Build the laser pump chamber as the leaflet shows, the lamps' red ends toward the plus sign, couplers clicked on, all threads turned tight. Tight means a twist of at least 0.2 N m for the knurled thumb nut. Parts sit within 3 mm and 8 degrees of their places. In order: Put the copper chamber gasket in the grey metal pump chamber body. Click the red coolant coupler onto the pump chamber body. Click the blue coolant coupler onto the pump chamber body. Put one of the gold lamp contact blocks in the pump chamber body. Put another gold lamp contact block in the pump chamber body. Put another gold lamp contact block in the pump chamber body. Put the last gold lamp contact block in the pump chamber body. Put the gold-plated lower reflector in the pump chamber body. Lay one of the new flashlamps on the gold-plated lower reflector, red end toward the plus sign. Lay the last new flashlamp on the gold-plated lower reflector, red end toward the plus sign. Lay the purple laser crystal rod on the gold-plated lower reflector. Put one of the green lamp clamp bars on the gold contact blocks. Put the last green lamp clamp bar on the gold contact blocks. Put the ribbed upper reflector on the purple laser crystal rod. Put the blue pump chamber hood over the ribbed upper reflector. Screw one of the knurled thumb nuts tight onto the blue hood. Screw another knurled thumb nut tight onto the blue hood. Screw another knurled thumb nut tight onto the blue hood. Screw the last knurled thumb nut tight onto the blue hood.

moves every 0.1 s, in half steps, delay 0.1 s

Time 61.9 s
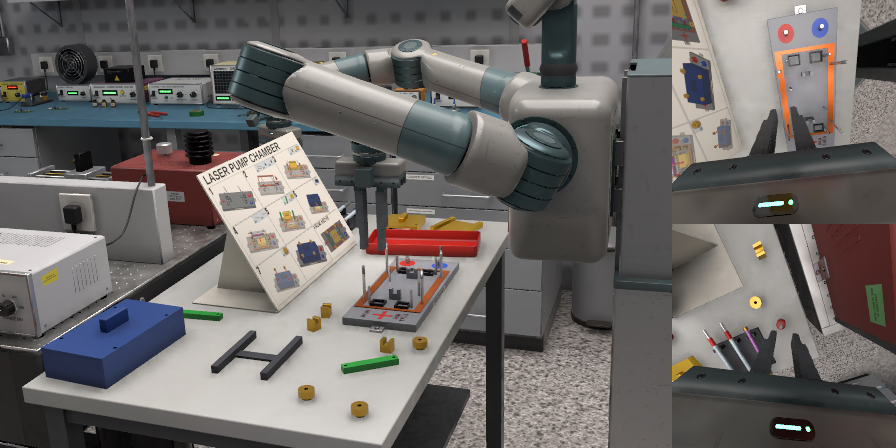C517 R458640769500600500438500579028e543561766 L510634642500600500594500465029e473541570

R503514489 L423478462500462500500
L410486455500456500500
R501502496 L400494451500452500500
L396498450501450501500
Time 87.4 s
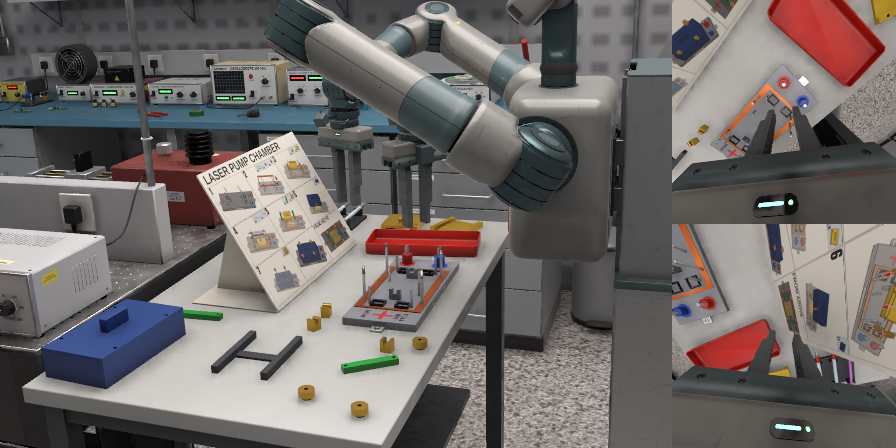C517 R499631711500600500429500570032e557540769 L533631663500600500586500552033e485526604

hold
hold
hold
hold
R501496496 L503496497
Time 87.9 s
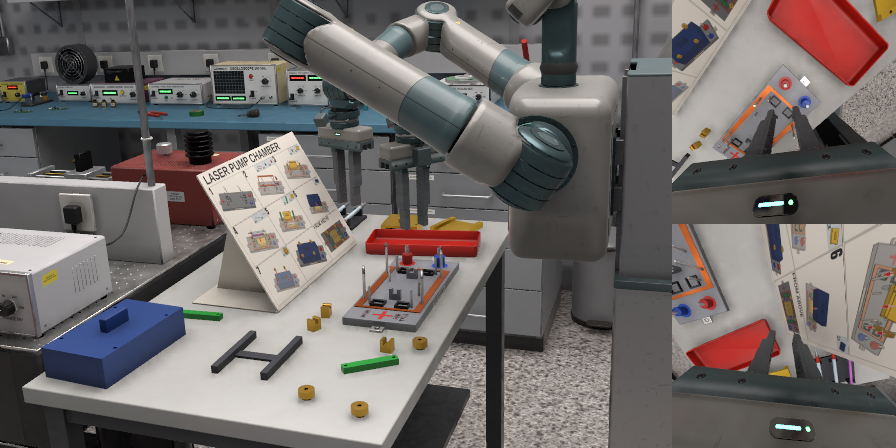C517 R499631711500600500429500570032e557540769 L532632663500600500587500550033e485527604

R501490496e496494499 L503490497e500492500
R500478497e496482499 L503478497e500482500
R501464499e497468500 L501466499e497470500
R501452499e497458500 L501454499e497458500
R503442497e497448500 L501442499e497450497
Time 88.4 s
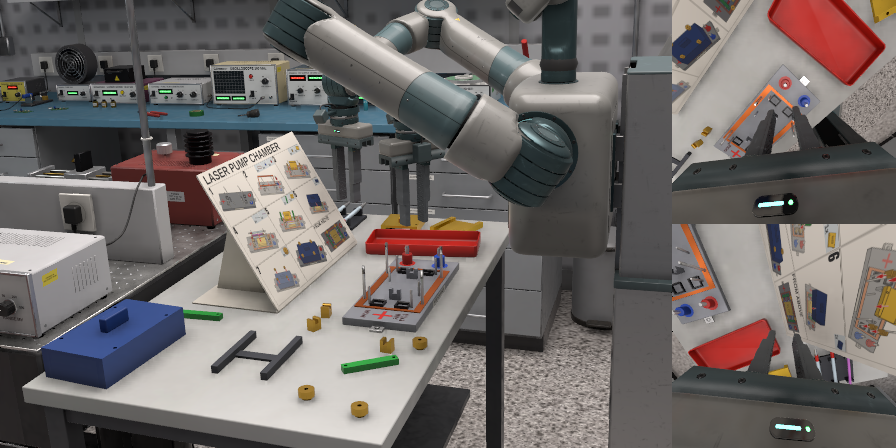C517 R499629711500600500429500570032e557538769 L532629663500600500587500550033e485524603

R503432497e499442499 L501432496e498442493
R503430497e499440499 L501430496e498442493
R500434497e499442499 L501434496e498444496
R500438497e497446500 L501440499e499446499
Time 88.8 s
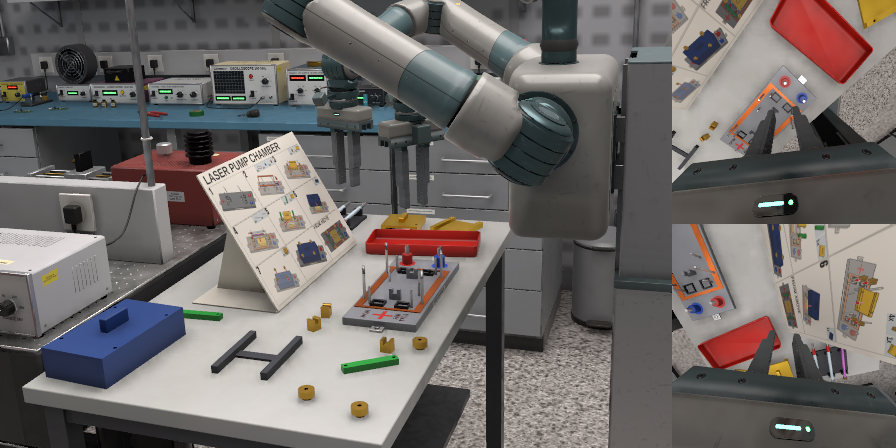C517 R500619711500600500429500570032e558528769 L532619663500600500587500550033e485515603

R501440499e496446499 L501442499e497448500
R501440499e497446500 L501442499e497446500
R501440499e497444500 L501440499e496446499
R503442497e496446499 L503442497e497446500
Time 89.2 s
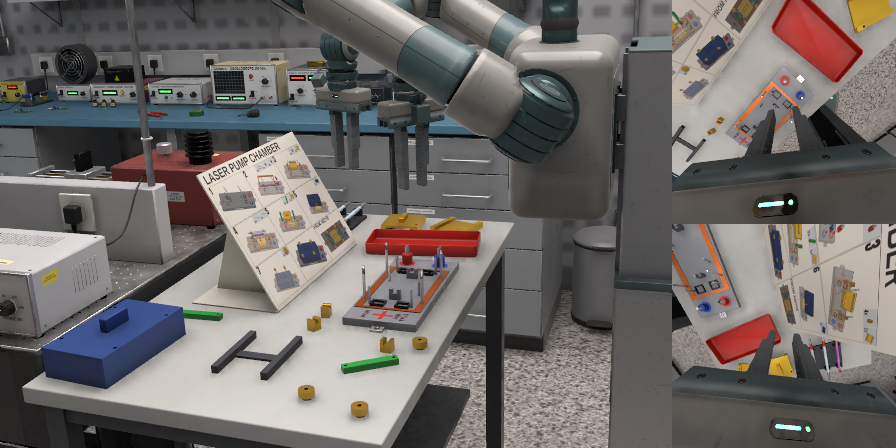C517 R499609711500600500429500570032e558519769 L532610663500600500587500550033e485505603

R501442496e496446499 L501440496e497446497
R501444496e496446499 L501444496e497448500
R500442497e496446499 L500442497e496448499
R501440499e496444499 L501442499e497448500
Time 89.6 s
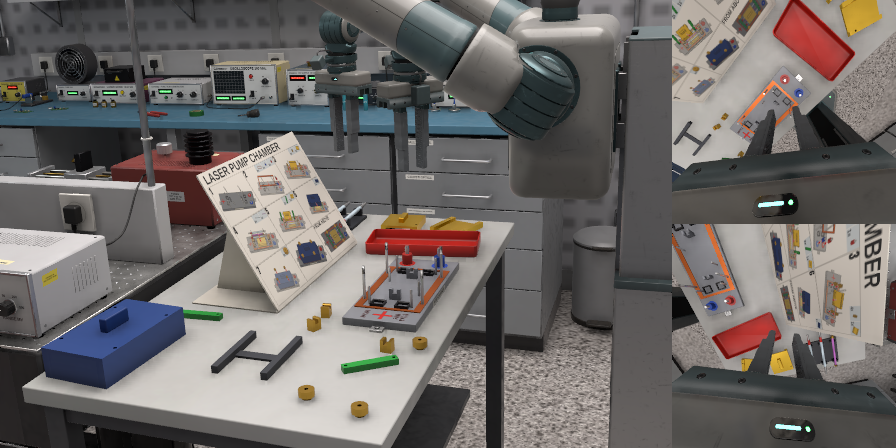C517 R499600711500600500429500570032e558510769 L532600663500600500587500550033e485496603

R501440499e497446500 L501442499e497446500
R503442497e496446499 L503442497e497446500
R503440497e496444499 L501440496e497446497
R501440496e496444499 L501440496e497446497
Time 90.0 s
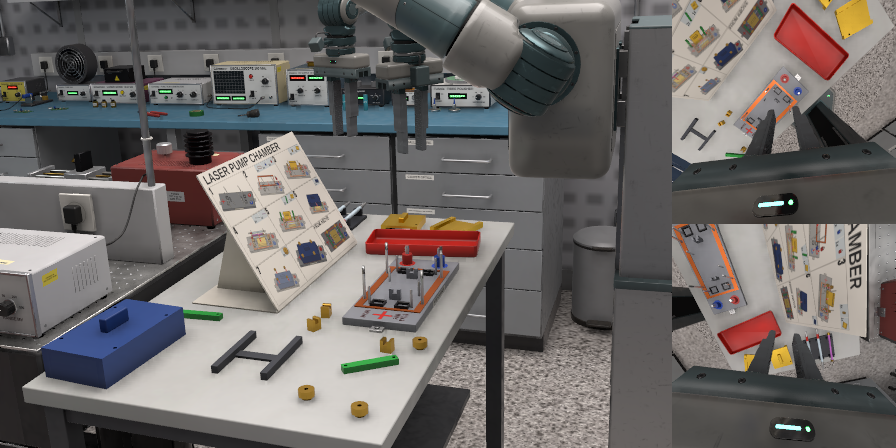C517 R499591712500600500429500570032e558501769 L532591663500600500587500550033e485487603

R501438496e496444499 L501440496e497446497
R501440496e496446499 L503442497e497446500
R503442497e496446499 L501442499e497448500
R501446499e496448499 L501446499e496450502
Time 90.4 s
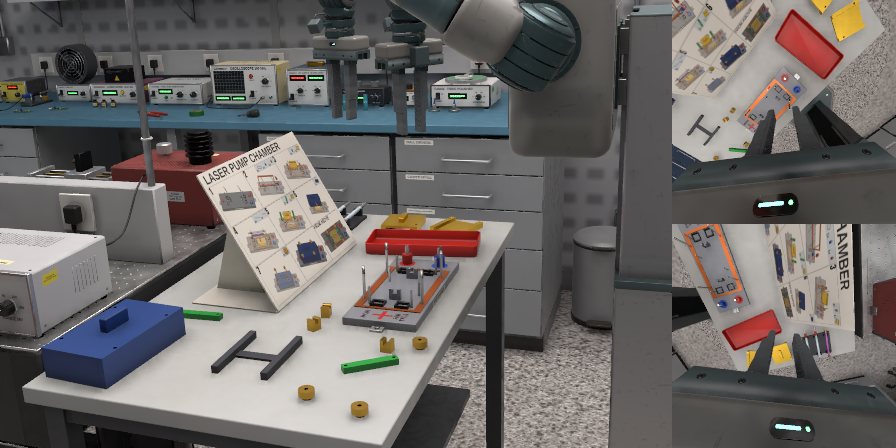C517 R499582711500600500429500570032e558491769 L532582662500600500587500550033e485478603

R501454499e493452499 L501454499e494454503
R500466497e493464499 L501466496e494466503
R501480496 L501480496
hold
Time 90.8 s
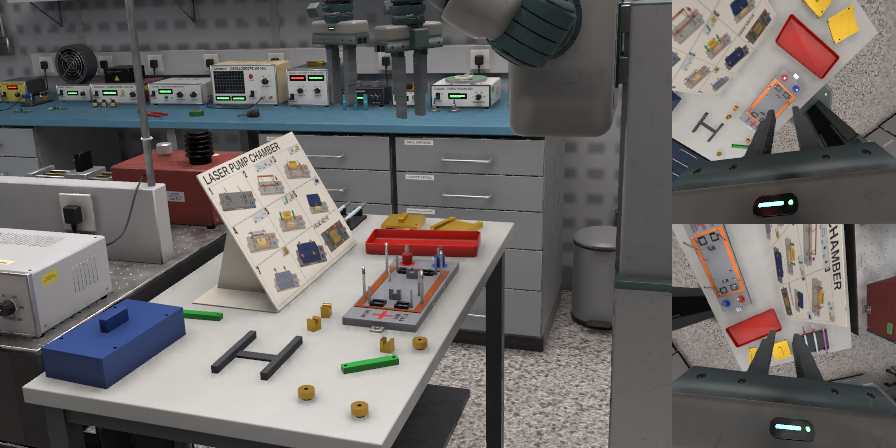C517 R499574712500600500429500570032e557483769 L532574663500600500587500550033e485469604

hold
hold
B499500503
B495501516
